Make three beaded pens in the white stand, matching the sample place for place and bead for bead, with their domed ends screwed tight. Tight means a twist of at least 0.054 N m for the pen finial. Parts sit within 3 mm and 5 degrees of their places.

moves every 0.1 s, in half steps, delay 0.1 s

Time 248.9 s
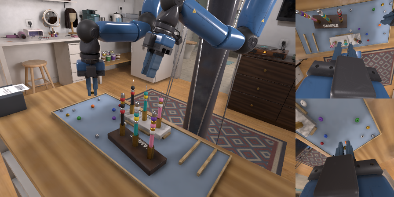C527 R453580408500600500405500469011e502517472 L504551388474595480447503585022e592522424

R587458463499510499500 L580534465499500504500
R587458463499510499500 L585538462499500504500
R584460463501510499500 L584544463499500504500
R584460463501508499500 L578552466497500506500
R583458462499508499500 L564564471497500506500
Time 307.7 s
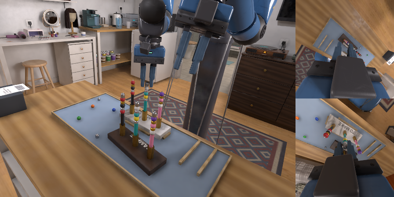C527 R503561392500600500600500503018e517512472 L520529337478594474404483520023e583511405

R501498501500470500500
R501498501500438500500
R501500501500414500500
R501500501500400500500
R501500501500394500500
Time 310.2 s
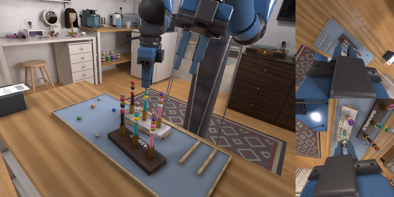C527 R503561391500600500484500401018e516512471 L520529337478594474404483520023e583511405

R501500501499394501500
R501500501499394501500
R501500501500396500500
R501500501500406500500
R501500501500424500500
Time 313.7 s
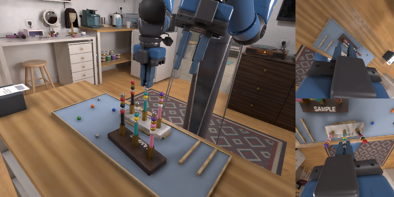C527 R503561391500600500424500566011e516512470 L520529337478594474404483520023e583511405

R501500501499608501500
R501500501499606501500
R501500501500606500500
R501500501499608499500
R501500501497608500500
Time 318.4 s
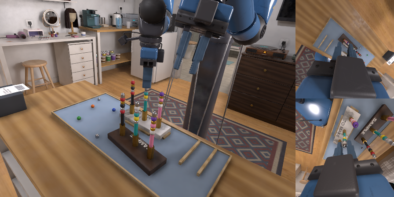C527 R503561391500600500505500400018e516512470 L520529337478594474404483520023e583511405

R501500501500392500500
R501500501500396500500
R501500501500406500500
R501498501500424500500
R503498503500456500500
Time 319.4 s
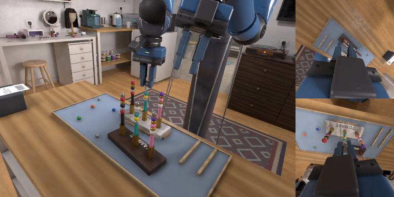C527 R503561391500600500594500467018e516512471 L520529337478594474404483520023e583511405

hold
R501500501500506500500
R501500501500532500500
R501500501500562500500
R501500501500586500500
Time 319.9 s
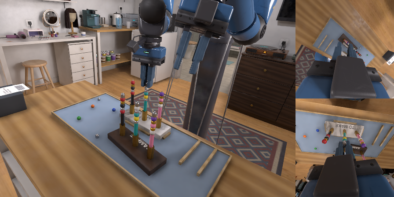C527 R503561391500600499590500457011e516512471 L520529337478594474404483520023e583511405

R501500501500602500500
R501500501500606500500
R501500501500608500500
R501500501500608500500
R501500501500608500500
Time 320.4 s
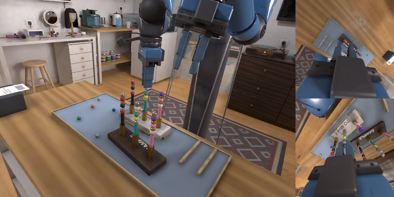C527 R503561391500600500519500402011e516512471 L520529337478594474404483520023e583511405

R501500501500606500500
R501500501500606500500
R501500501499608499500
R501500501499608499500
R501500501500608500500
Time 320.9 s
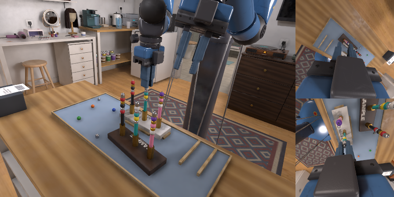C527 R503561391500600500426500433011e516512470 L520529337478594474404483520023e583511405

R501500501500608500500
R501500501500606500500
R501500501500606500500
R501500501500608500500
R501500501499608499500
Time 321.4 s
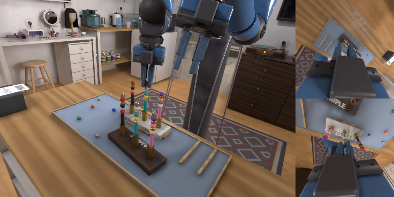C527 R503561391500600500404500529011e516512470 L520529337478594474404483520023e583511405

R501500501499608499500
R501500501500608500500
R501500501500606500500
R501500501500606500500
R501500501500608500500
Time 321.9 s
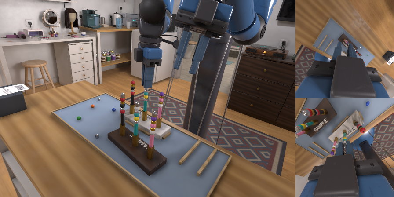C527 R503561391500600500476500597011e516512470 L520529337478594474404483520023e583511405

R501500501500608500500
R503500503499606501500
R501500501499608501500
R501500501500608500500
R500500503499606499500
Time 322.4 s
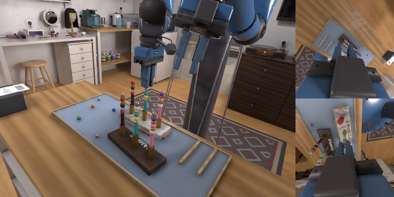C527 R503561391500600500571500571011e516512470 L520529337478594474404483520023e583511405

R501500501499594499500
R501500501500576500500
R501500501500544500500
hold
hold
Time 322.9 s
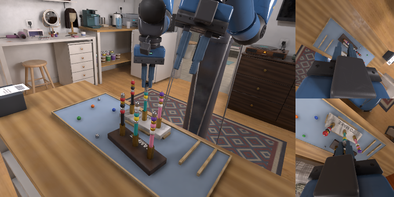C527 R503561391500600500600500502011e516512470 L520529337478594474404483520023e583511405

R501500501500500500507
hold
hold
hold
hold
hold
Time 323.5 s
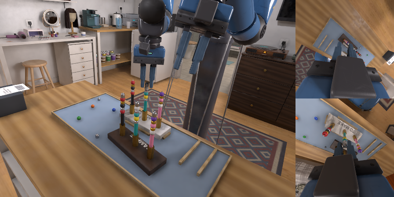C527 R503561391500600500600500501018e516512470 L520529337478594474404483520023e583511405

R503500503499494501500
R503500503499468501500
R500498503500438500500
R500498503500414500500
R501500501500398500500
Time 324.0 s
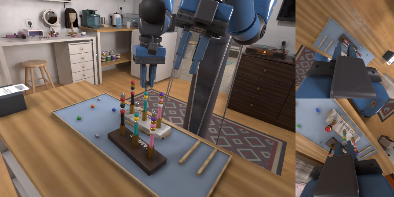C527 R503561391500600500594500534018e516512471 L520529337478594474404483520023e583511405

R501500501501394501500
R501500501501394501500
R501500501500392500500
R501500501500392500500
R501500501500394500500
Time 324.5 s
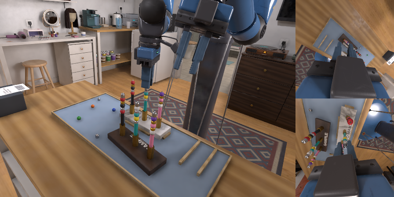C527 R503561391500600500520500598018e516512470 L520529337478594474404483520023e583511405

R501500501500394500500
R500498503500392500500
R500498503500392500500
R501500501500392500500
R501500501500394500500
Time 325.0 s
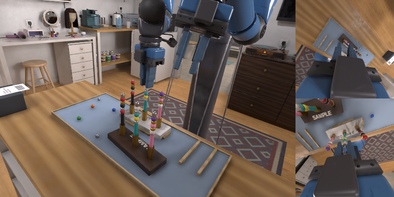C527 R503561391500600500427500568018e516512470 L520529337478594474404483520023e583511405

R503500503500392500500
R503500503500392500500
R501500501500394500500
R501500501500394500500
R501500501500392500500
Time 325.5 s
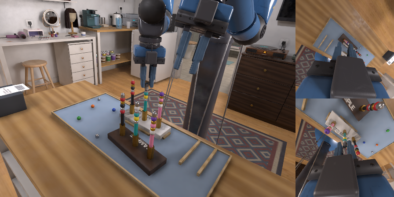C527 R503561391500600500404500472018e516512470 L520529337478594474404483520023e583511405

R501500501499392501500
R501498501499392501500
R501498501500392500500
R501500501500394500500
R500500503500394500500
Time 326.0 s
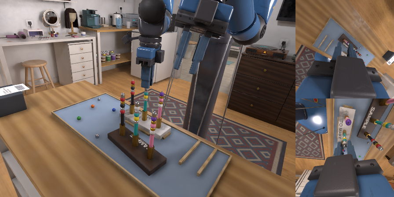C527 R503561391500600500475500403018e516512470 L520529337478594474404483520023e583511405

R500500503499392501500
R501500501499392501500
R503500503500394500500
R503498503500396500500
R501500501500406500500
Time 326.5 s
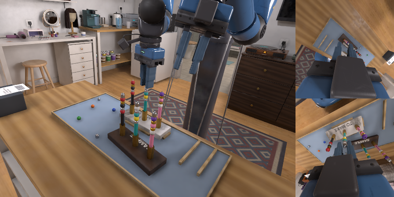C527 R503561391500600500569500428018e516512470 L520529337478594474404483520023e583511405

R501500501500424500500
R501500501499456501500
hold
R501500501500498500500
R501498501500500500490
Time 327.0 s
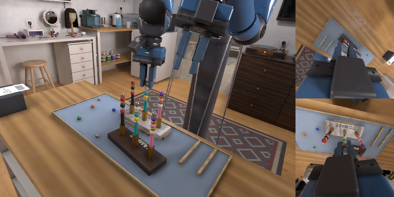C527 R503561391500600500594500467018e516512471 L520529337478594474404483520023e583511405

hold
hold
hold
hold
hold
R500500503500506500500
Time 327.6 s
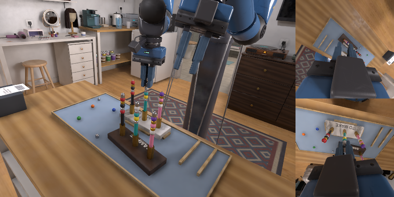C527 R503561391500600500594500467011e516512471 L520529337478594474404483520023e583511405

R500500503500532500500
R501500501500562500500
R501500501500586500500
R501500501500600500500
R501500501500606500500
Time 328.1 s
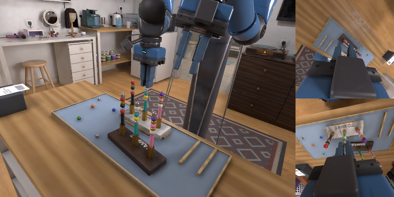C527 R503561391500600500572500431011e516512470 L520529337478594474404483520023e583511405

R501500501500606500500
R501500501500608500500
R501500501500608500500
R501500501500608500500
R501500501500606500500
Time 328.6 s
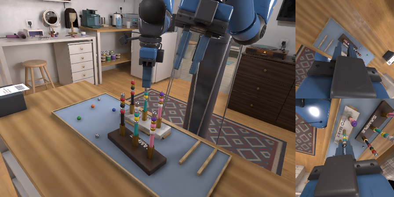C527 R503561391500600500478500402011e516512470 L520529337478594474404483520023e583511405

R501500501500606500500
R501500501500608500500
R501500501499608499500
R501500501499608499500
R501500501500608500500
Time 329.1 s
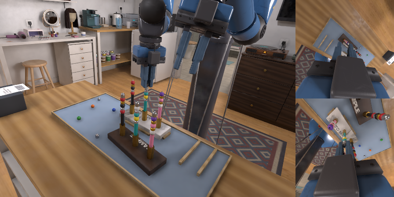C527 R503561391500600500405500468011e516512470 L520529337478594474404483520023e583511405

R501500501500606500500
R501500501500606500500
R501500501500608500500
R501500501500608500500
R501500501499608501500
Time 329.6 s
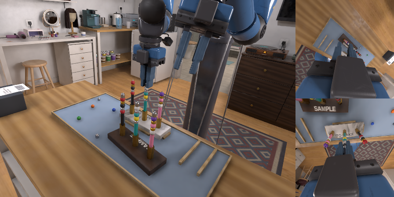C527 R503561391500600500424500565011e516512470 L520529337478594474404483520023e583511405

R501500501499608501500
R501500501500606500500
R501500501499606499500
R501500501499608499500
R501500501500608500500
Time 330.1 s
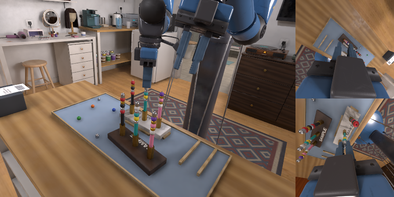C527 R503561391500600500516500599011e516512470 L520529337478594474404483520023e583511405

R501500501500608500500
R501500501499606501500
R501500501500604500500
R501500501500594500500
R500500503500578500500
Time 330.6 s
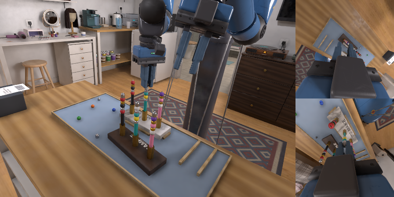C527 R503561391500600500593500538011e516512470 L520529337478594474404483520023e583511405

R501500501500544500500
hold
hold
hold
R501500501500500500510
R501500501500500500507
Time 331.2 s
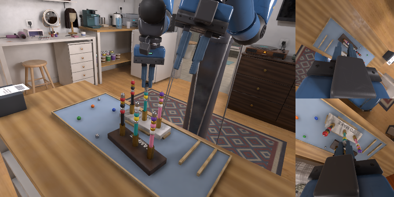C527 R503561391500600500600500502011e516512470 L520529337478594474404483520023e583511405

hold
hold
hold
hold
R501500504499484501500
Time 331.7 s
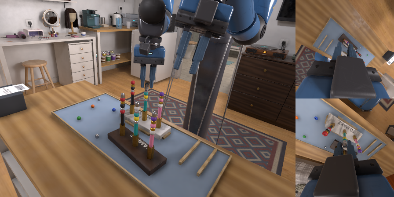C527 R503561391500600500600500502018e516512470 L520529337478594474404483520023e583511405

R501500504499454501500
R501500501500428500500
R501500501500410500500
R501500501500400500500
R501500501500398500500
